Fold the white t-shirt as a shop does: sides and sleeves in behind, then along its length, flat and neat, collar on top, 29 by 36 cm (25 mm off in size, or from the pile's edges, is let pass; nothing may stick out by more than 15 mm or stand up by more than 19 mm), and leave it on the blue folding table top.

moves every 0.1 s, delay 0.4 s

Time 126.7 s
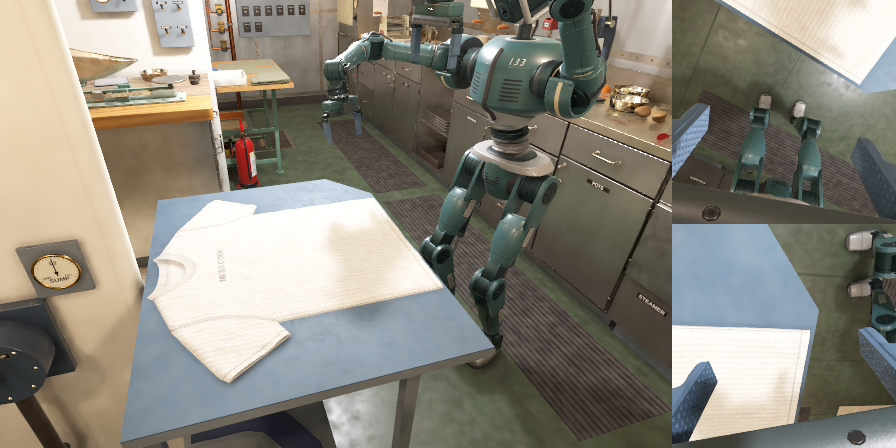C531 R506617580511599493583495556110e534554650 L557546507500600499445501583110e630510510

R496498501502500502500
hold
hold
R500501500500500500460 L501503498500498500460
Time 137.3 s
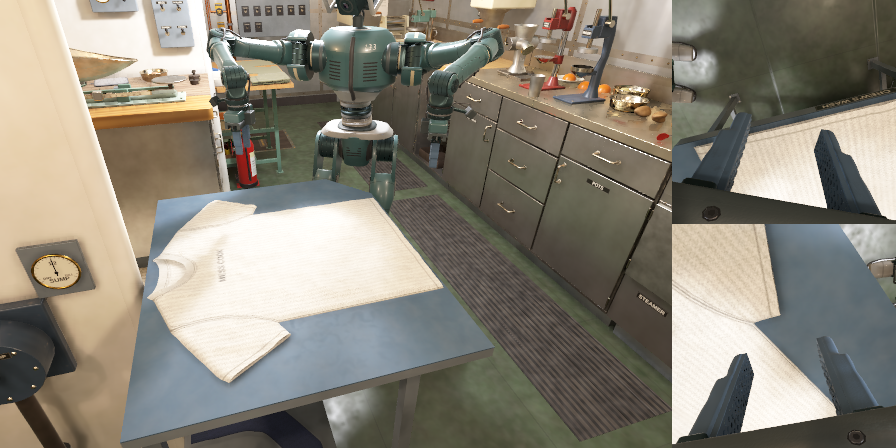C531 R428617553500600500520500598050e403550622 L570617523500600500480500402050e614546583

B501490508
B501489507
B501489507
B501490508
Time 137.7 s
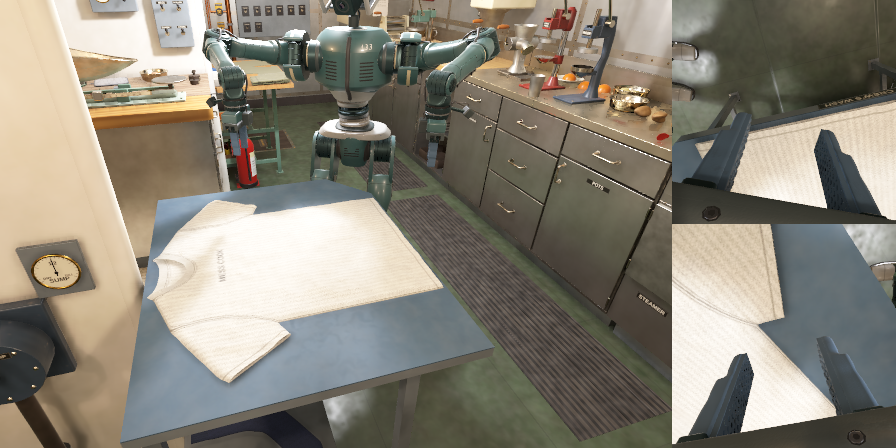C531 R426617551500600500518500598050e400550620 L569617525500600500482500402050e612546585

B501490508
B501490508
B501490508
B501490507
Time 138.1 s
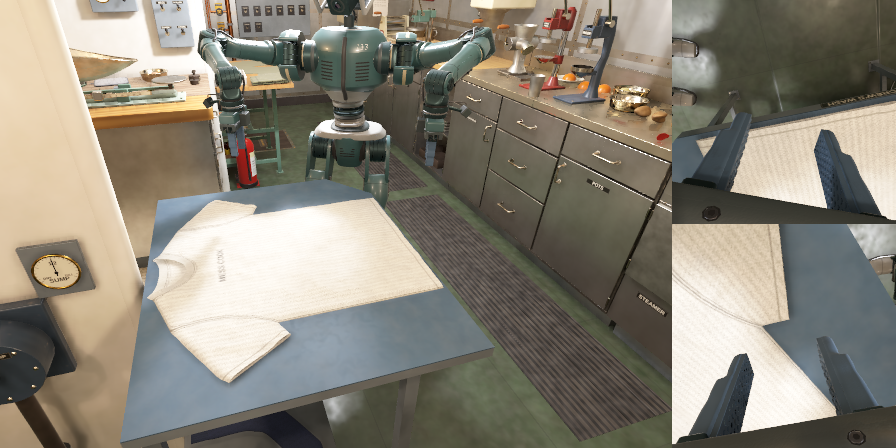C531 R424617550500600500516500599050e397550618 L568616527500600500484500401050e609546588

B501490507
B501491507
B501491507
B501492506
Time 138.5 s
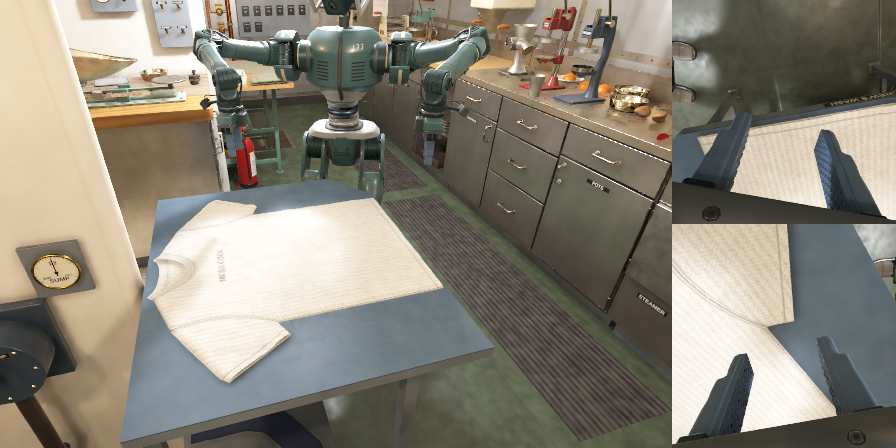C531 R423617548500600500513500599050e394550616 L567617528500600500487500401050e606546590

B500493505
B500493505
B501494505
B501495504
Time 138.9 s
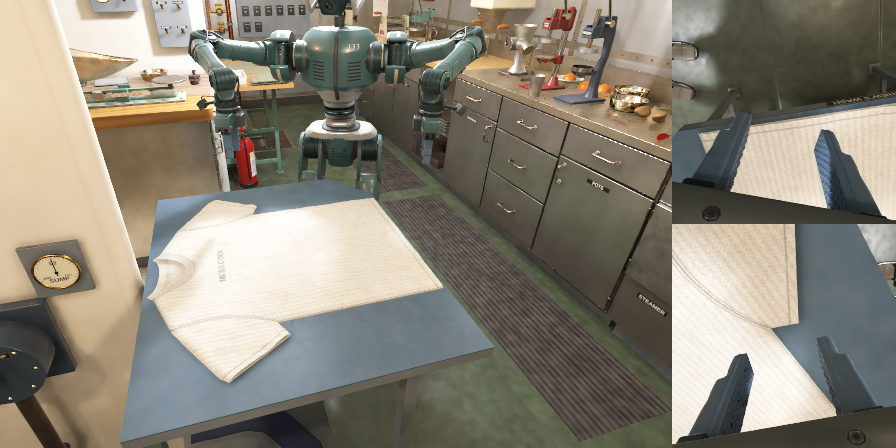C531 R422617546500600500511500599050e391550613 L566617530500600500489500401050e604546593

B500495503
B500496503
B500497502
hold
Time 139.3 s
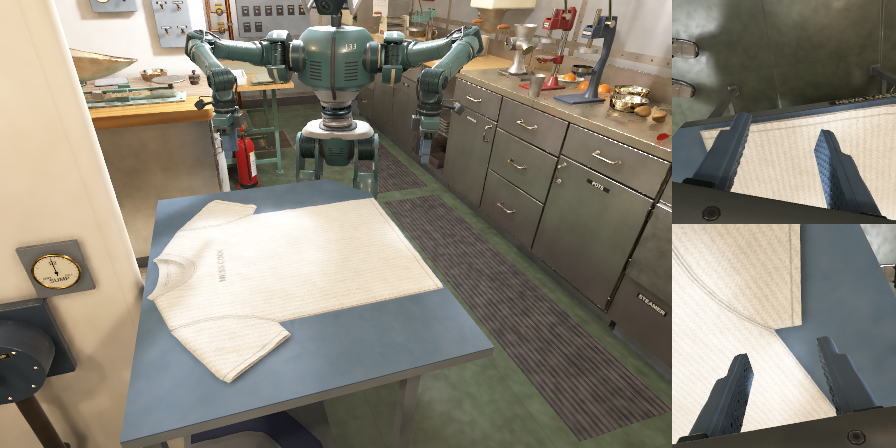C531 R421617545500600500510500600050e389550612 L565616531500600500490500400050e602546594

hold
hold
hold
hold
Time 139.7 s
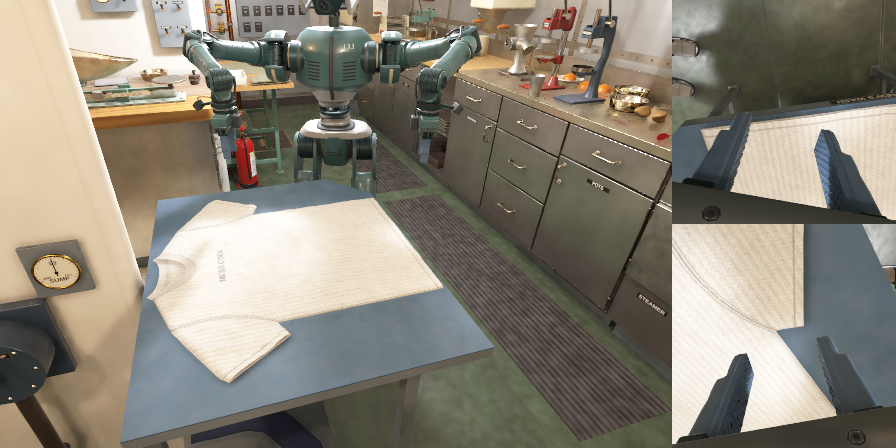C531 R420617544500600500509500600050e388550611 L564617531500600500491500400050e602546595

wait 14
B499499501
B498494505
B496487510
B493481515
B491476519
B490472522
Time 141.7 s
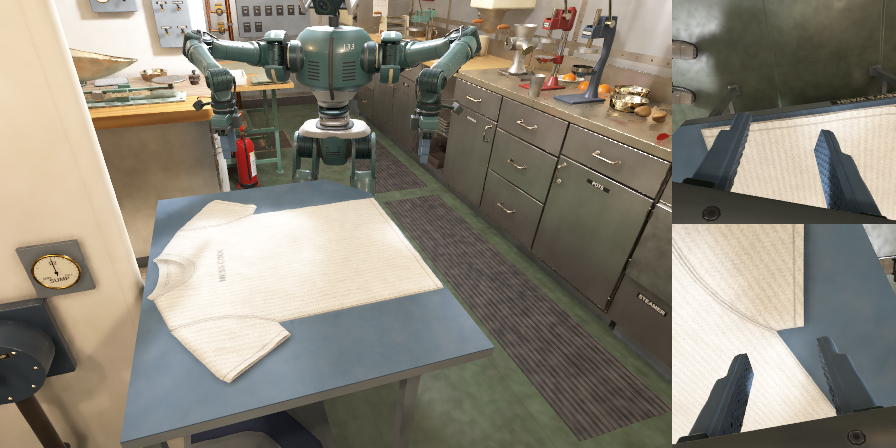C531 R420617544500600500508500600050e387550611 L565617532500600500492500400050e601546596

B489469525
B488467527
B488466527
B489466526
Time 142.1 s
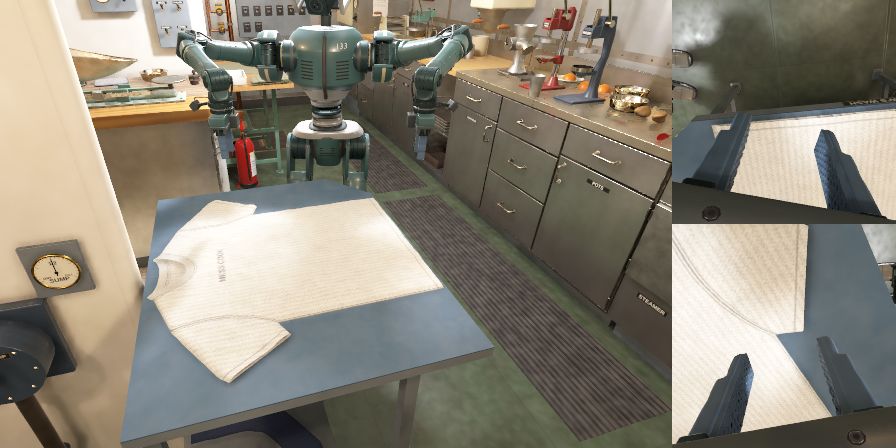C531 R417617545500600500503500600050e381550609 L562617540500600500497500400050e595546606

B489468525
B490472523
B491476520
B493481515
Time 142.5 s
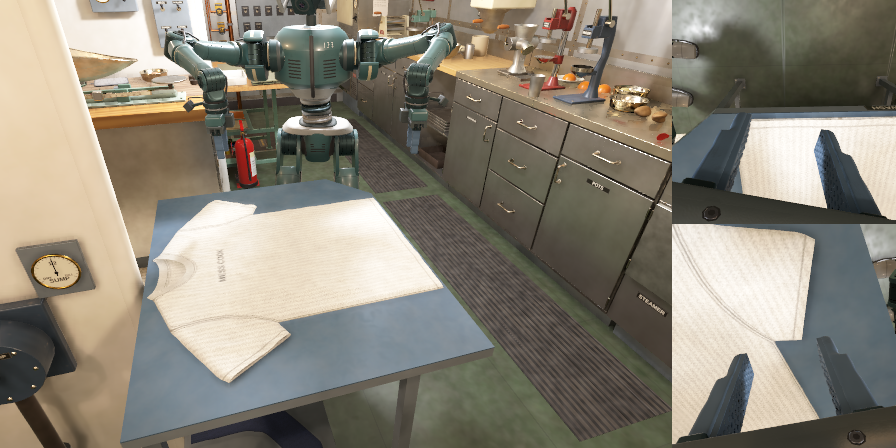C531 R413617545500600500495500600050e372550606 L558617552500600500506500400050e586546621

B495487511
B498493506
B500497502
B503495503
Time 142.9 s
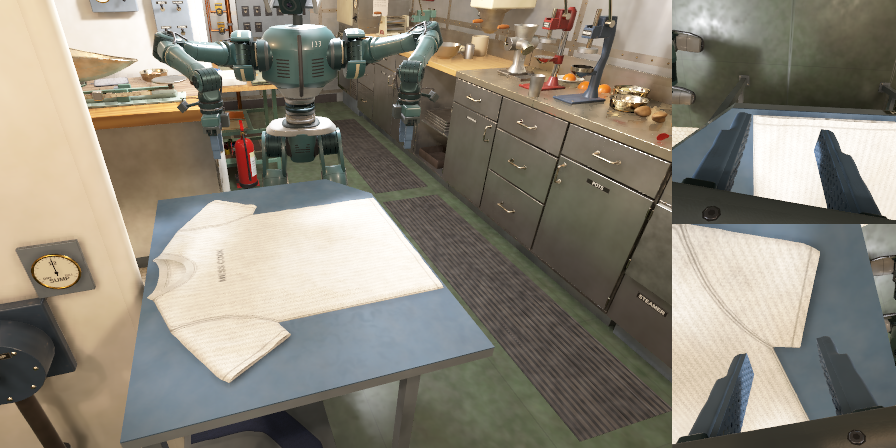C531 R411617544500600500488500599050e366550603 L555616561500600500512500401050e578546631

B505488507
B508481511
B510475514
B511471517
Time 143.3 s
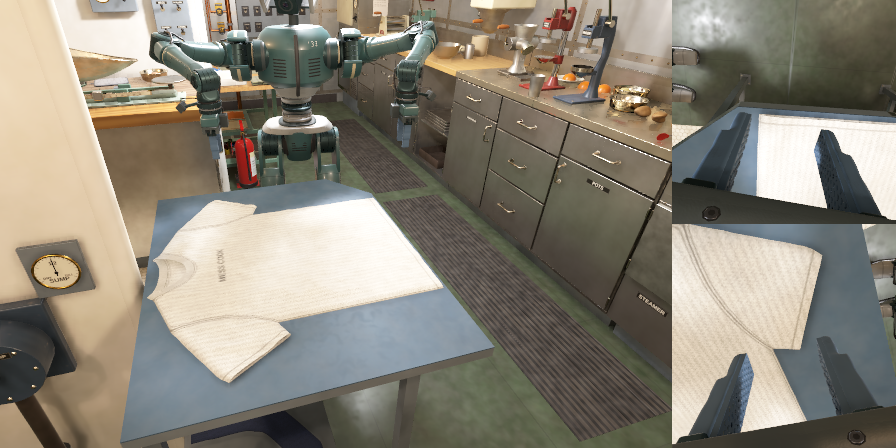C531 R410617543500600500487500599050e364550601 L554617562500600500513500401050e576546632

B512468518
B513467519
B513467519
B513468519
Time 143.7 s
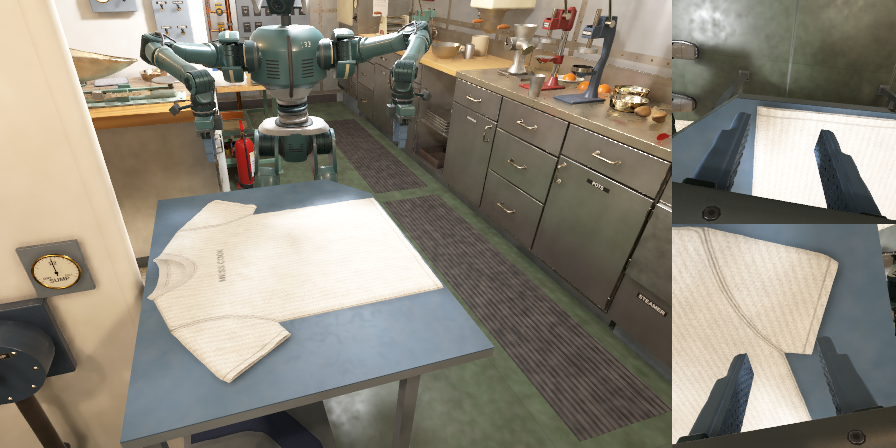C531 R407617536500600500483500599050e358550592 L549617561500600500517500402050e569546632

B512471517
B511474515
B509479513
B506485509
